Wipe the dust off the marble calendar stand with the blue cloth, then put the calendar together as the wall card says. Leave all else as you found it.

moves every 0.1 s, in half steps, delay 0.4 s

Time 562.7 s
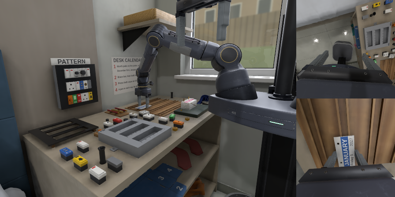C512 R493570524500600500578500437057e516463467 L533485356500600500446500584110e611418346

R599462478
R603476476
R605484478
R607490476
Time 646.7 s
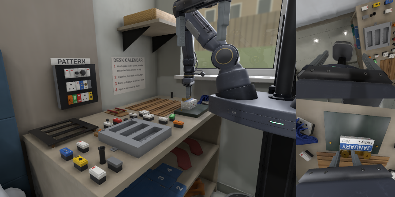C512 R568554518500600500452500412034e550429480 L533485356500600500446500584110e611418346

R502500500500392502500
R502498500500392500500
R502498500500392500500
R502498500500392500500
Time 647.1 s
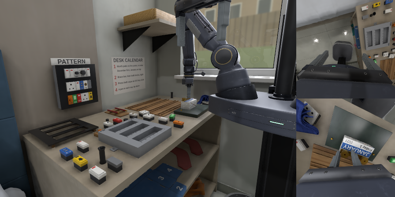C512 R569554518500600500488500401034e553428481 L533485356500600500446500584110e611418346

R502498500500392500500
R502498500500394500500
R502500500500394500500
R502500500500394500500
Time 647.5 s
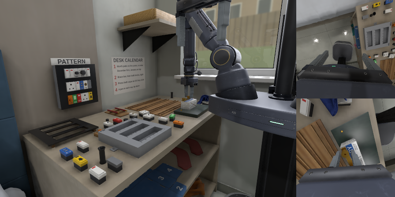C512 R568554518500600500562500421034e557426482 L533485356500600500446500584110e611418346

R502498498500394500500
R504498498498392500500
R504498500498392500500
R502498500500392502500
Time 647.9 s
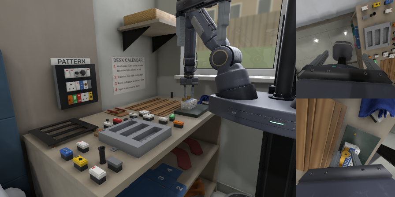C512 R568554518500600500599500486034e561425484 L533485356500600500446500584110e611418346

R502498500500392502500
R502500498500392500500
R502500500500394500500
R502498500500394500500
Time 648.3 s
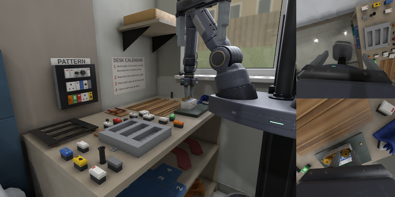C512 R569554518500600500581500559034e565425485 L533485356500600500446500584110e611418346

R502498500500394500500
R502498500500394500500
R504500500500392502483
R504498500500392502500
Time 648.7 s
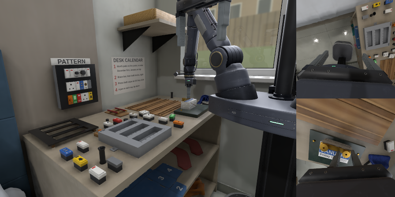C512 R568554518500600500516500599034e568424486 L533485356500600500446500584110e611418346

R502498498500400500500
R502498498500434500500
R502500496500482500500
R502500496500540500500
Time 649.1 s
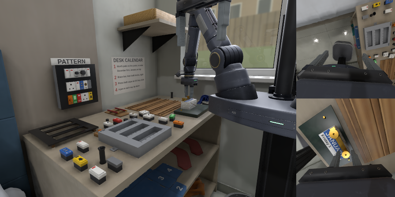C512 R569554518500600500443500582034e571424487 L533485356500600500446500584110e611418346

R502500496500584500500
R502500496498606500490
R502500496500610500500
R502500496500610500500
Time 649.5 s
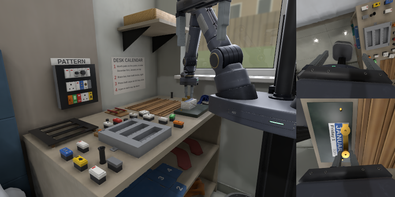C512 R569554518500600500418500558024e573423487 L533485356500600500446500584110e611418346

R502498496500612500500
R502498496500610500500
R502498496500610502500
R502498496500608502500
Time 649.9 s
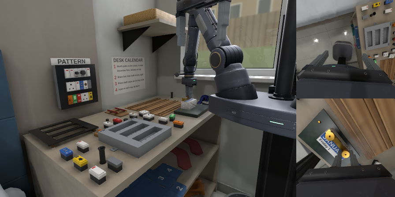C512 R569554518500600500477500597024e570424487 L533485356500600500446500584110e611418346

R502498496500610500500
R502498496498610500500
R502498496498608500500
R502498496498610500500e488504499
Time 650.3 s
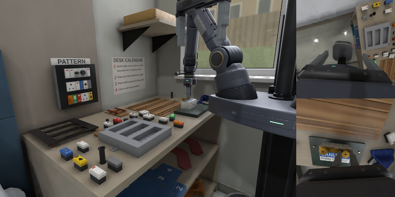C512 R569554518500600500552500586024e567424485 L533485356500600500446500584110e611418346

R502498496500610500500
R502498496500608500500
R502498496498610500500
R502498496498612500500
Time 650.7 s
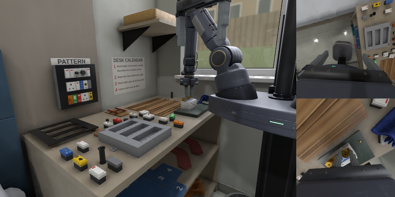C512 R569554518500600500597500525024e564425484 L533485356500600500446500584110e611418346

R502498496500608500500
R502498496500610500500
R502498496500610500500
R502498496500612500500
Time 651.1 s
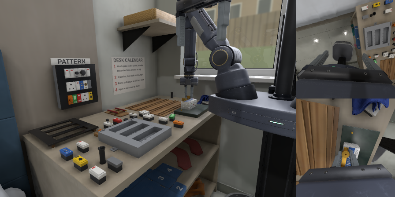C512 R569554518500600500587500451024e560425484 L533485356500600500446500584110e611418346

R502498496500608502510
R502498496500608502509
R502498496500604500500
R502498496500566500500
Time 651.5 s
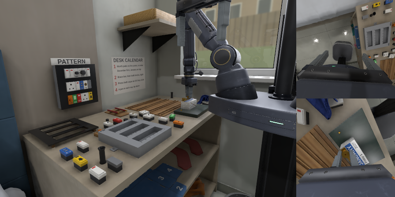C512 R569554518500600500528500404024e556427482 L533485356500600500446500584110e611418346

R502498498500522500500
R502498502500462500500
R502498502500418500500
R502498500500398500500
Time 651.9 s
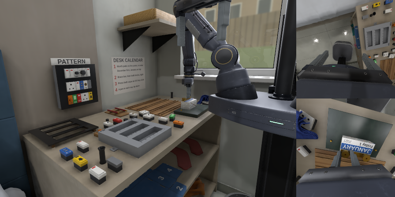C512 R569554518500600500457500410033e551429481 L533485356500600500446500584110e611418346

R502498500500394500500
R502498500500392500500
R502498500500390502500
R504500500500392502500
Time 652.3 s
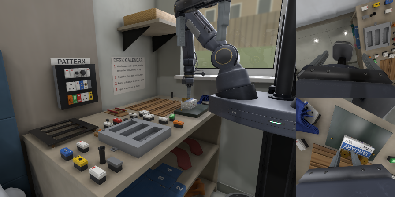C512 R568554518500600500489500401033e552428481 L533485356500600500446500584110e611418346

R504500500500392500500
R502498500500396500500
R502498500500394500500
R502498500500392500500
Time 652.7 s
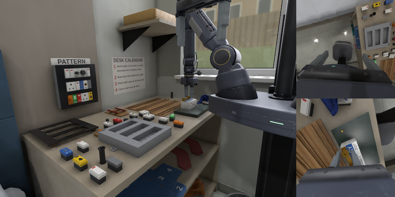C512 R568554518500600500562500422033e557426482 L533485356500600500446500584110e611418346

R502498498500390500500
R502498500500394500500
R502500500500394500500
R502500500500394500500
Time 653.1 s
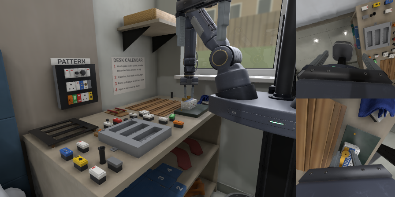C512 R569554518500600500599500486033e561425484 L533485356500600500446500584110e611418346

R502498498500392500500
R502498498500394500500
R504498498500394500500
R504498500500394500500
